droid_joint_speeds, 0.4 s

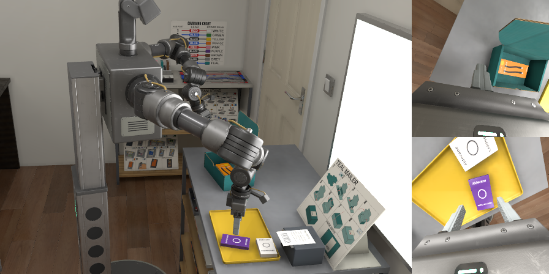R joints 89 68 -123 123 -60 -18 -9, 341 -424 884, 0 1 -100, -51 -86 -1, 73. L joints 88 40 -112 129 -59 -40 -5, 470 215 946, 43 -14 -89, 4 -98 17, 0. Torso joints 820. Base. Camera -245 -1581 1821, 33 84 -43, 94 -34 5

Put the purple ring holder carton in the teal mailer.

[0.00, 0.03, 0.00, 0.01, 0.00, -0.02, -0.04, 0.34, 0.01, -0.01, 0.00, 0.01, -0.01, 0.00, 0.02, 1.00, -0.001, 0.000, 0.000, 0.000]
